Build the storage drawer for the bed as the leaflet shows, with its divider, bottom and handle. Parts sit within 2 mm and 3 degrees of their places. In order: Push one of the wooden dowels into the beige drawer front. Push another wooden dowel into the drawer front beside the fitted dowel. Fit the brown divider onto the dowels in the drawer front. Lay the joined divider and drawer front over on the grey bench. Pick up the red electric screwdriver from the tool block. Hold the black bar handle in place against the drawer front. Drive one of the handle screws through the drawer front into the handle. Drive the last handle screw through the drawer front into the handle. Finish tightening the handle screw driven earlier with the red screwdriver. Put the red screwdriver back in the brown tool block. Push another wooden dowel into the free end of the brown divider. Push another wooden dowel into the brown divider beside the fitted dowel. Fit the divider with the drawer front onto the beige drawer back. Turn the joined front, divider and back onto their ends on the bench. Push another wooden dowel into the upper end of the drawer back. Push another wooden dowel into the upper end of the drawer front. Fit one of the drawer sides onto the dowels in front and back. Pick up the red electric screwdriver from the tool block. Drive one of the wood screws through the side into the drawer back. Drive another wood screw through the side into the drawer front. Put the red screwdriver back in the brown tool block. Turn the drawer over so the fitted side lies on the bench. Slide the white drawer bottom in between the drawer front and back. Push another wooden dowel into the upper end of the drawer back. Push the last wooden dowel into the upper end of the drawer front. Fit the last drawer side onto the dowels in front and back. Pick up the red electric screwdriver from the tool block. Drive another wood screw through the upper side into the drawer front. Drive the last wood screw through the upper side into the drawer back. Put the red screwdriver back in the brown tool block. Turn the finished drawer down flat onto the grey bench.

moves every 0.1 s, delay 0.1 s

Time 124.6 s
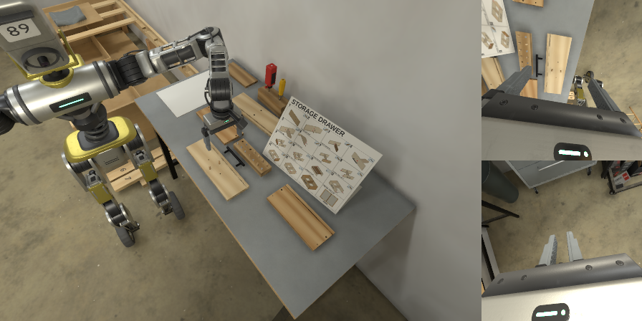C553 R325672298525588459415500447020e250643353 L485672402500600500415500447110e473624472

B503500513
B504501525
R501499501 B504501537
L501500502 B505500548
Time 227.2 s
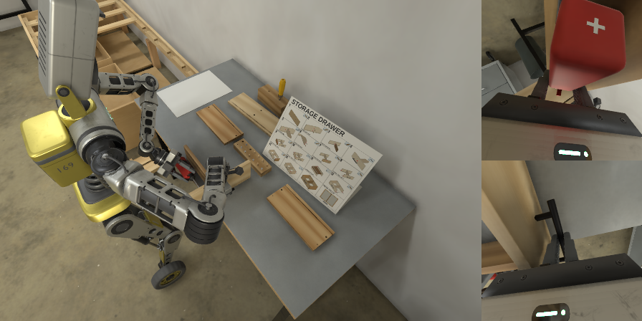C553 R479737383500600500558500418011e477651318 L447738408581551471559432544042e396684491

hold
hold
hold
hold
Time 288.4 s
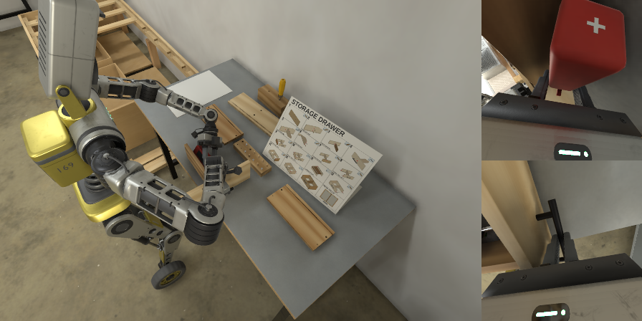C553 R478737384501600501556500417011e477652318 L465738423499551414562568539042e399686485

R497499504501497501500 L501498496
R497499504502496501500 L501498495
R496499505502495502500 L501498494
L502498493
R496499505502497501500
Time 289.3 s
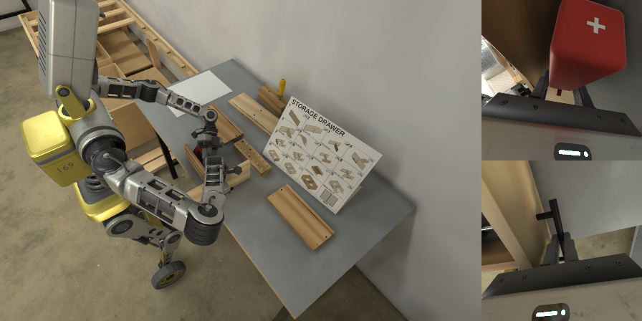C553 R477737384500600501557501418011e477652318 L465738422499551414562568539042e399687485

hold
hold
hold
hold
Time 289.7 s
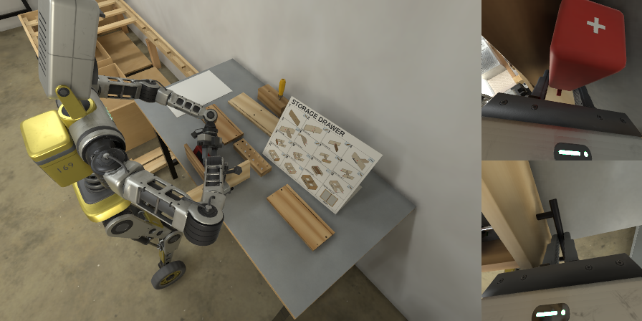C553 R477737384500600501557501418011e477652318 L465738422499551414562568539042e399687485

hold
hold
hold
hold
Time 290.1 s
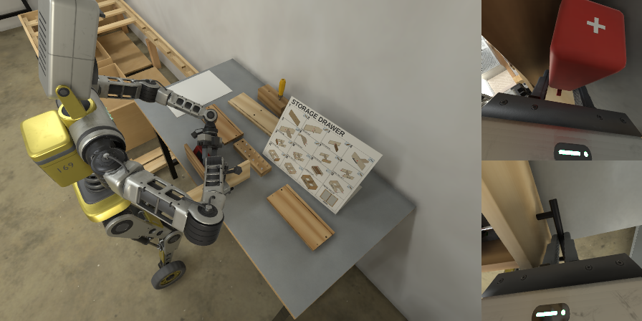C553 R478737384500600501557501418011e477652318 L465738422499551414562568539042e399687485

hold
hold
hold
hold
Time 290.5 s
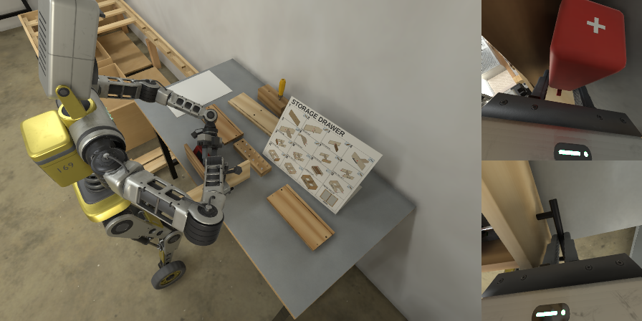C553 R478737384500600501557501418011e477652318 L465738422499551414562568539042e399687485

hold
hold
hold
hold
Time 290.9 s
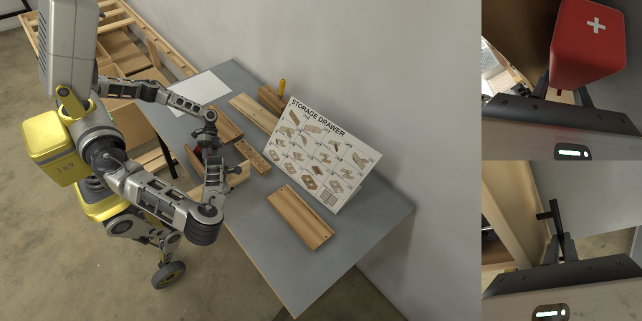C553 R478737384500600501557501418011e477652318 L465738422499551414562568539042e399687485

hold
hold
hold
hold
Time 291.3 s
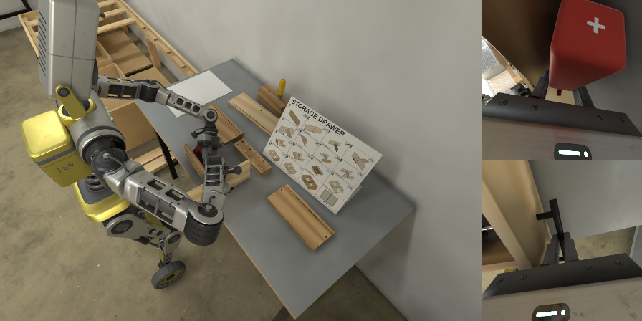C553 R478737384500600501557501418011e477652318 L465738422499551414562568539042e399687485

hold
hold
hold
hold
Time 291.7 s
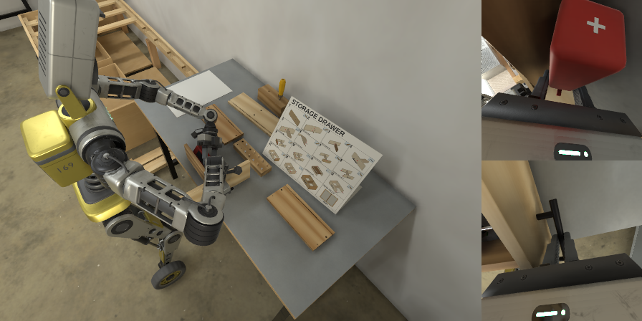C553 R478737384500600501557501418011e477652318 L465738422499551414562568539042e399687485

hold
hold
hold
hold
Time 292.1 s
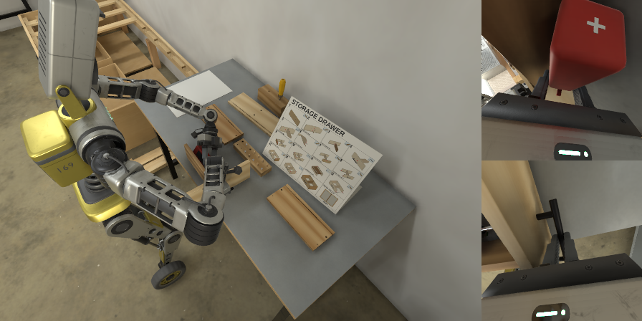C553 R478737384500600501557501418011e477652318 L465738422499551414562568539042e399687485

hold
hold
hold
hold
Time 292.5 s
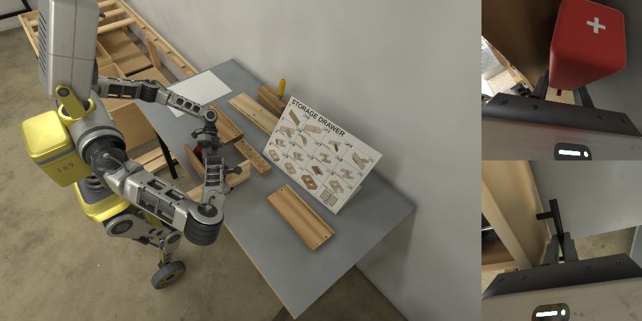C553 R478737384500600501557501418011e477652318 L465738422499551414562568539042e399687485

hold
hold
hold
hold
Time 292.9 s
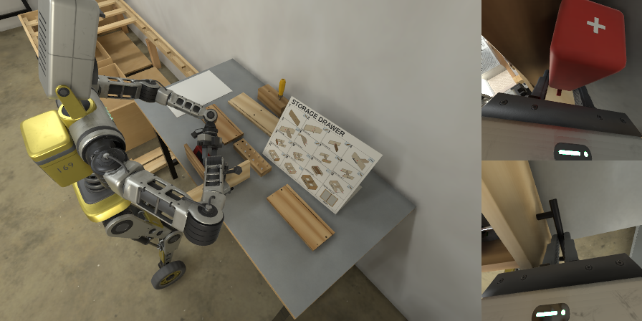C553 R478737384500600501557501418011e477652318 L465738422499551414562568539042e399686485

hold
hold
hold
hold
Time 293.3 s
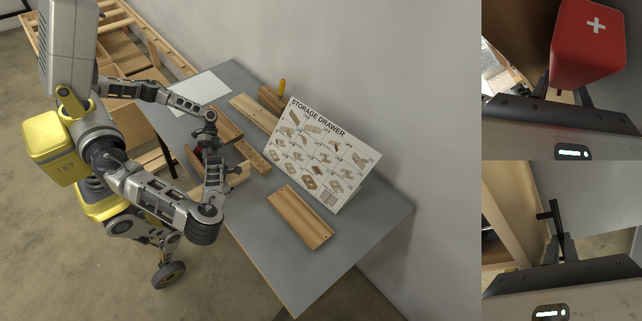C553 R478737384500600501557501418011e477652318 L465738422499551414562568539042e399687485

hold
hold
hold
hold
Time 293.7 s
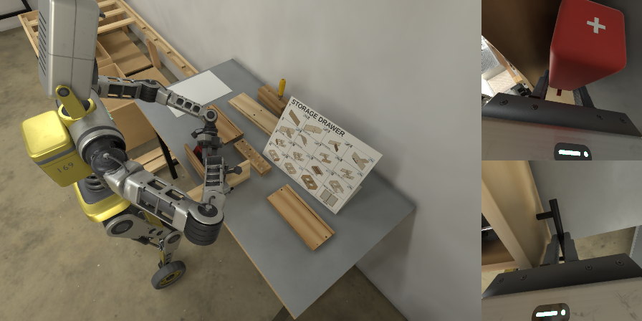C553 R478737384500600501557501418011e477652318 L465738422499551414562568539042e399687485

hold
hold
hold
hold
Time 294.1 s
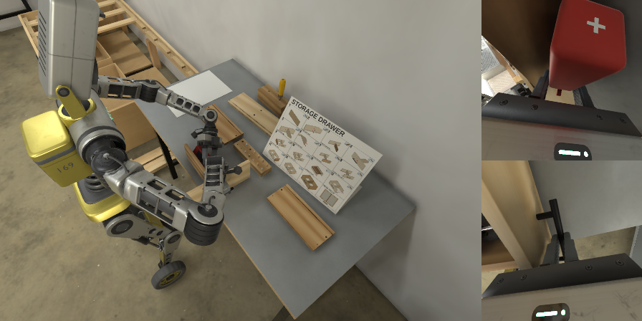C553 R478737384500600501557501418011e477652318 L465738422499551414562568539042e399687485

hold
hold
hold
hold
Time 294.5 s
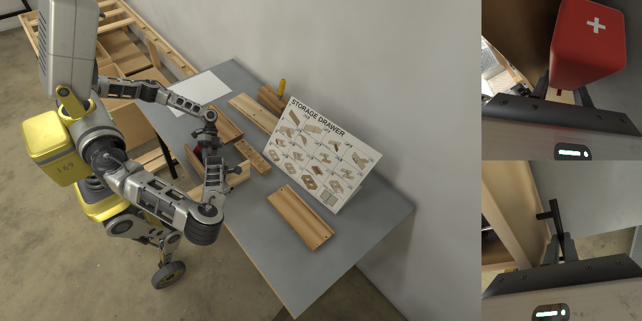C553 R478737384500600501557501418011e477652318 L465738422499551414562568539042e399687485

hold
hold
hold
hold
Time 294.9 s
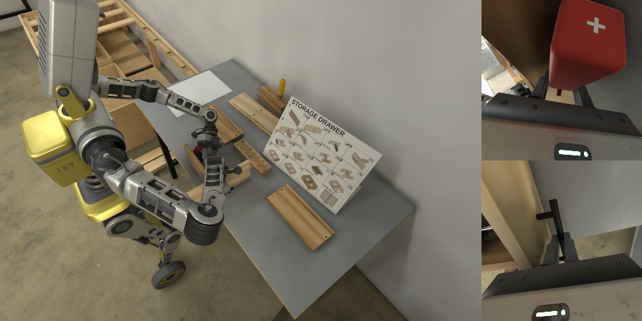C553 R478737384500600501557501418011e477652318 L465738422499551414562568539042e399687485

hold
hold
hold
hold
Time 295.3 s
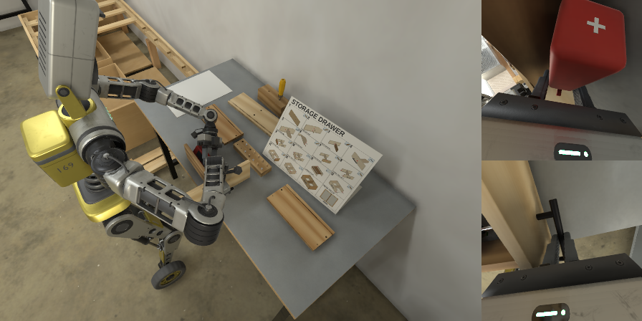C553 R478737384500600501557501418011e477652318 L465738422499551414562568540042e399687485

R496500505502496502500 L503498494
L504497494
R495500505502496502500
L504497493
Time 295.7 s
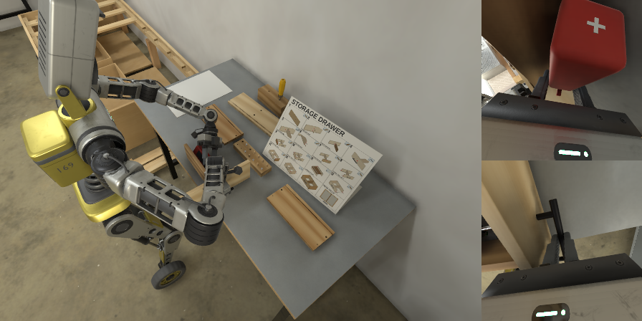C553 R478737384499600501558501418011e477652318 L465738422499551414562568539042e399686485

R495499506
hold
hold
hold
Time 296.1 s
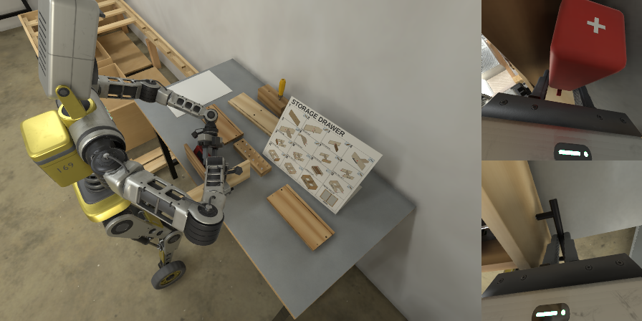C553 R477738384499600501558501418011e477652318 L465738422499551414562568540042e399686485

hold
hold
hold
hold
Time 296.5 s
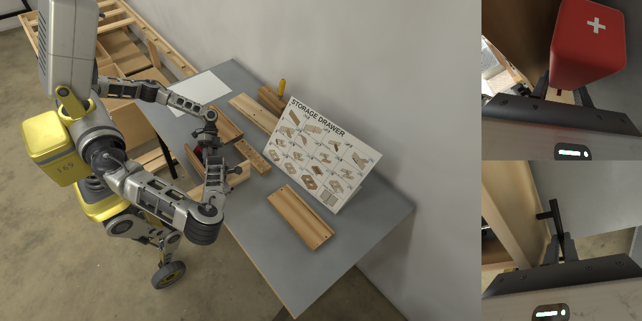C553 R478737384499600501558501418011e477652318 L465738422499551414562568540042e399686485

hold
hold
hold
hold
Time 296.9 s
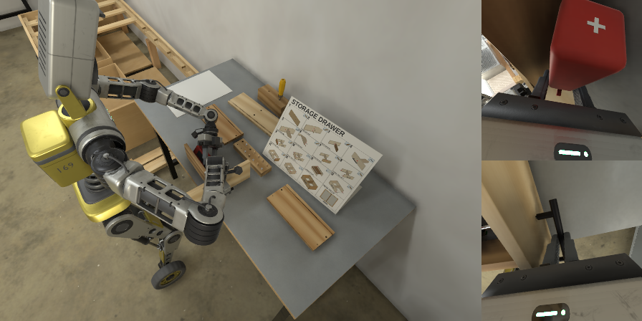C553 R478737384499600501558501418011e477652318 L465738422499551414562568540042e399686485

hold
hold
hold
hold
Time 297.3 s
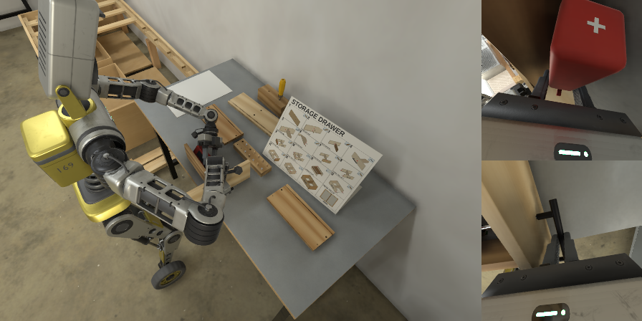C553 R477737384499600501558501419011e477652318 L465738422499551414562568540042e399686485

hold
hold
hold
hold
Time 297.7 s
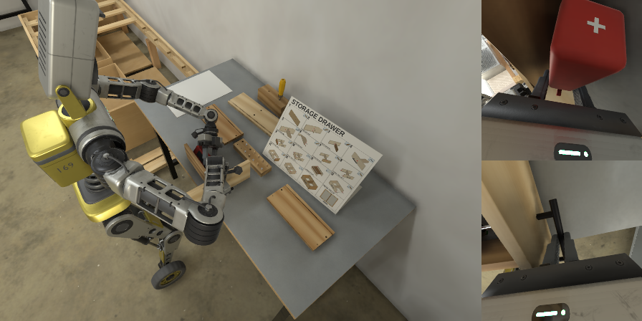C553 R477737384499600501558501419011e477652318 L465738422499551414562568540042e399686485

hold
L503497493
R495500505 L504497492
hold
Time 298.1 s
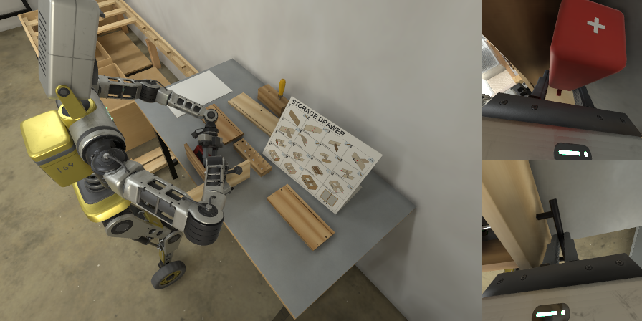C553 R478738384499600501558501419011e477652318 L465738422499551414562568540042e399686485

L504497492
L503498492
L503498492
hold
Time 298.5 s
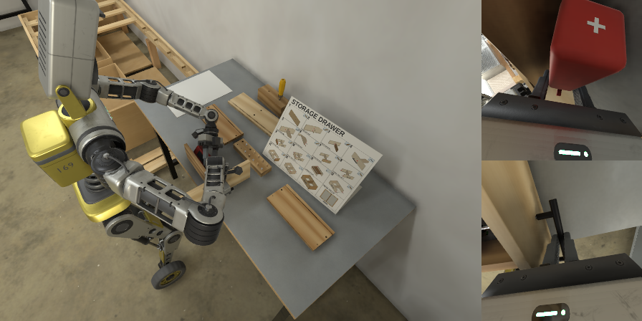C553 R478738384499600501558501418011e477652318 L466738422499551414562568540042e400686484

hold
hold
hold
hold
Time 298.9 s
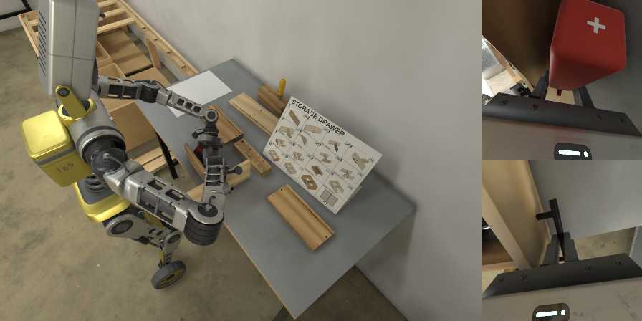C553 R478737384500600501558501418011e477652318 L466738422499551414562568540042e400686484

hold
hold
R495500506502496502500
hold
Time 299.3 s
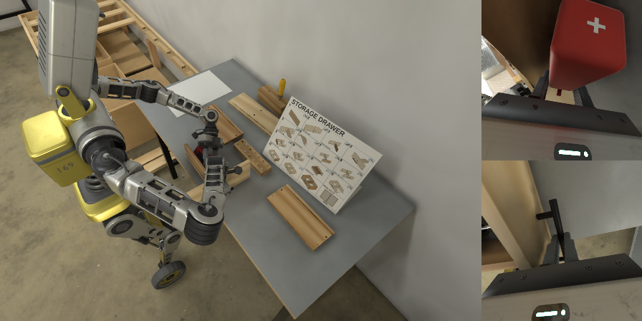C553 R478737384500600501558501418011e477652318 L466738422499551414562568540042e400686484

L503497493
hold
hold
R495500505
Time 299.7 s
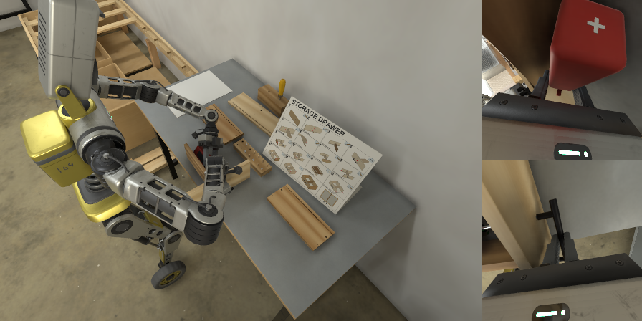C553 R478737384500600501558501419011e477652318 L466738422499551414562568540042e400686484

hold
hold
hold
hold
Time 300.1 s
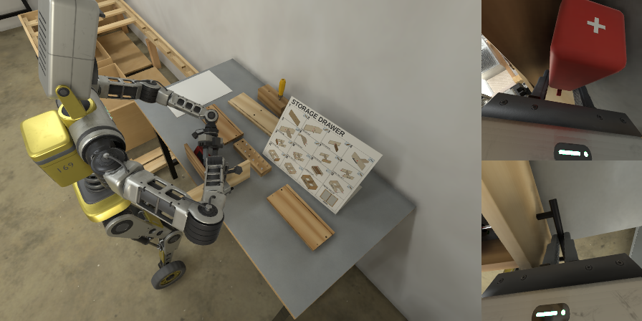C553 R478737384499600501558501419011e477652318 L466738422499551414562568540042e400686484

hold
hold
hold
hold
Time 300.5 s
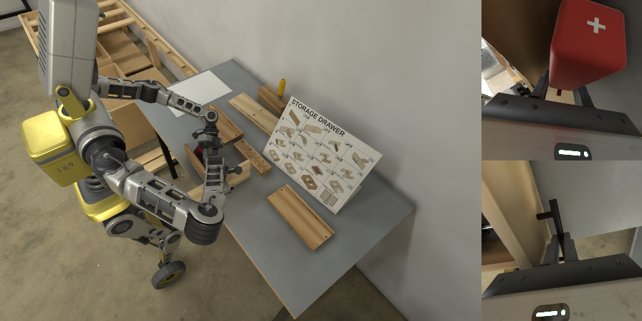C553 R478737384499600501558501419011e477652318 L466738421499551414562568540042e400686484

hold
hold
L503498493
R494500504 L503498492
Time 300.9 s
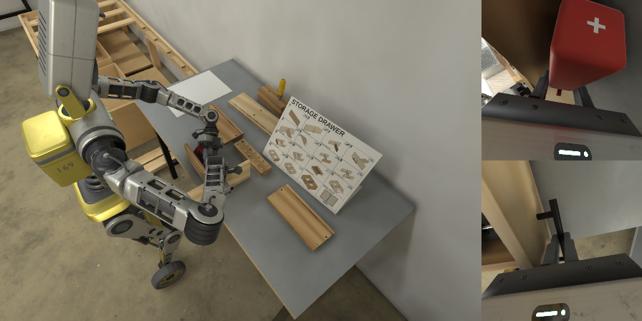C553 R478737384500600501558501419011e477652318 L466738421499551414561568540042e400686484

hold
L504497491
hold
hold
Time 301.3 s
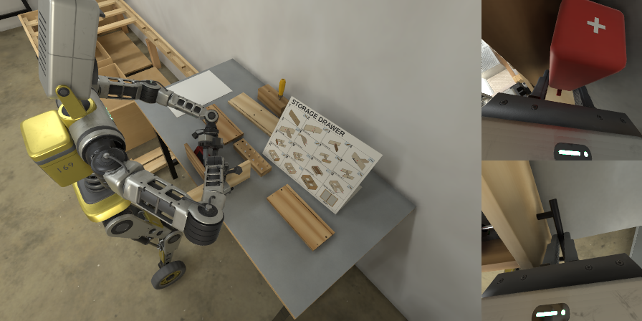C553 R477737384500600501558501418011e477652318 L466738421499551414561569539042e400686484

L503498492
hold
hold
hold
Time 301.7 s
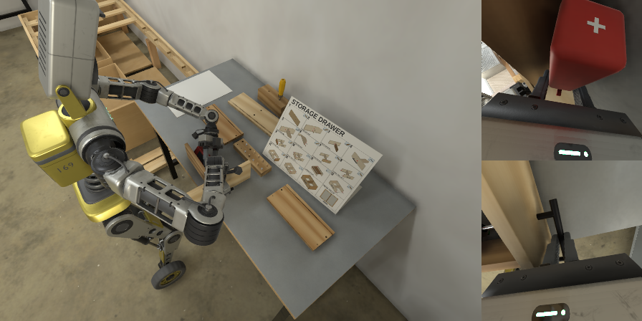C553 R477737384500600501557501418011e477652318 L466738421499551414561569539042e400687484

hold
hold
hold
hold
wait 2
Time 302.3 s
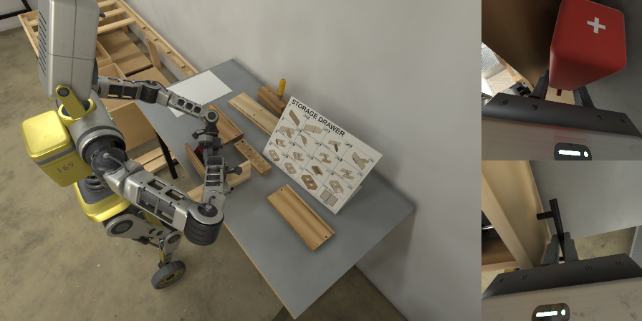C553 R477737384500600501557501418011e477652318 L466738421499551414561569539042e400687484

hold
hold
hold
hold
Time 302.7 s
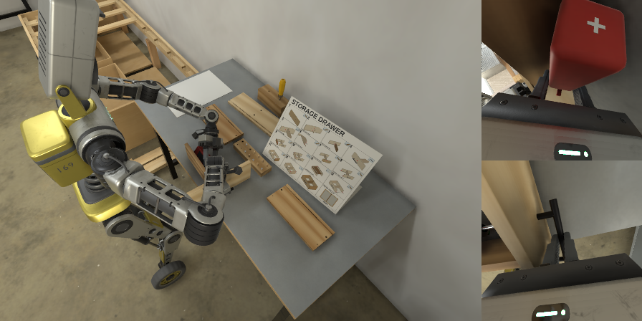C553 R478737384500600501558501418011e477652318 L466738421499551414561569539042e400687484

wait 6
R495500505502496502500
R496500504501497501500 L503498493
R496500503501498501500 L502498494
R497500503501499501500 L502498496
R498500502501499501500 L501498497500500499500
R499500501500499501500 L501498498
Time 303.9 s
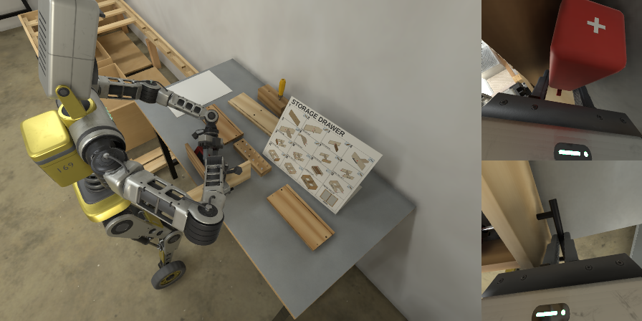C553 R477737384500600501556501417011e477652318 L466738421499551414561568540042e400687484

R499500500500500500500 L500499499
R500500500499501500500 L500499500500501499500
L500499501500501500500
hold
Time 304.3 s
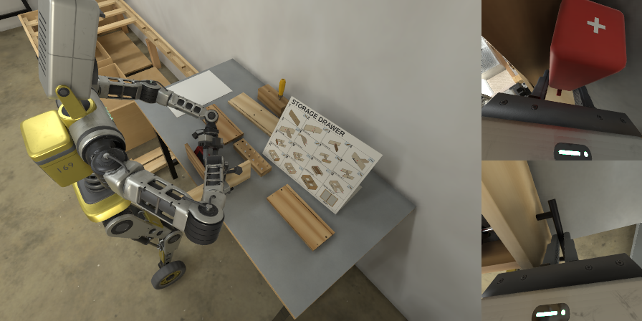C553 R477737384500600500555500417011e477652318 L466738421499551414562568540042e400686484

L499499501
hold
hold
hold
L499499502
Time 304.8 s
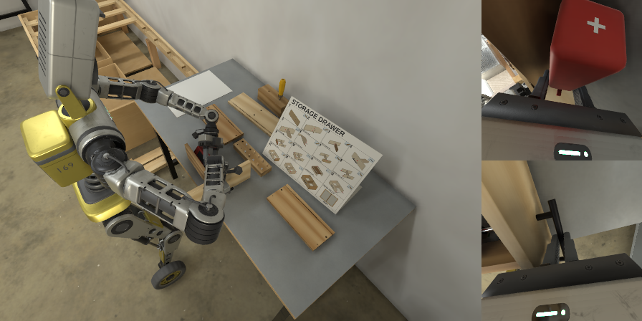C553 R477737384500600500555500417011e477652318 L466738421499551414562568540042e400686484

L497498504
L495494508
L493489512
L492481517500499497500e487489524
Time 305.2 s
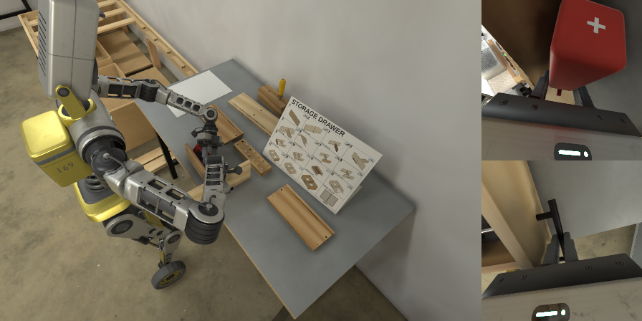C553 R477737384500600500555500417011e477652318 L464736424498551414562568539042e399686486

L491475523501499494500
L493471530502498488500
L496469534503496481500
L498469535503495476500
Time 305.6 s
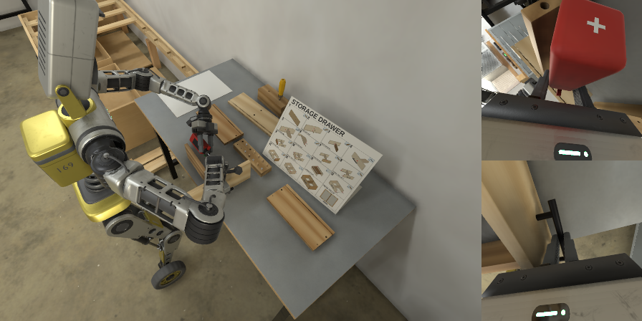C553 R477737384500600500555500417011e477652318 L461724436511553416572555544042e387680501

L498471535504494474500
L498473532504494473500
L498474529505494473500
L497475524505494473500
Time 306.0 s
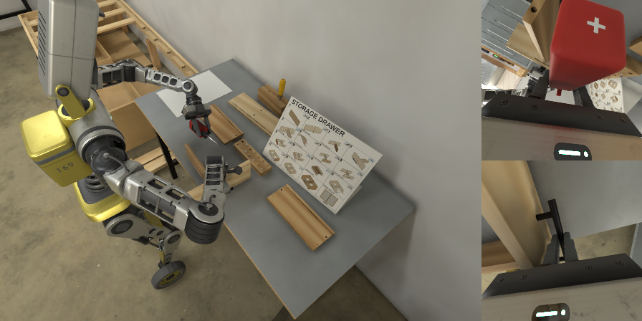C553 R477737384500600500555500417011e477652318 L460714449536549420582525552042e373679509

L496475521505493473500
L495476516506493473500
L494477511506493474500e466503503
L492478503507492474500e468505500
